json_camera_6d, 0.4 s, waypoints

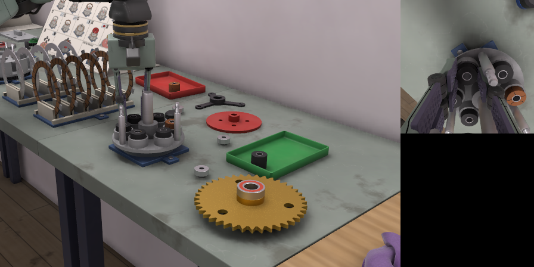R -127 -41 1035, -1 93 38, 99 -5 15, 26. Base. Camera 417, 1 -93 -38
{"arm": {"position": [-0.127, -0.041, 1.035], "rotation": [-0.153, -0.373, 0.915, 0.988, -0.047, 0.146], "gripper": 0.026}, "base": [0.000, 0.000, 0.000]}

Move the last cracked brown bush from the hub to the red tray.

{"arm": {"position": [-0.127, -0.049, 1.032], "rotation": [-0.152, -0.372, 0.916, 0.988, -0.045, 0.145], "gripper": 0.041}, "base": [0.000, 0.000, 0.000]}
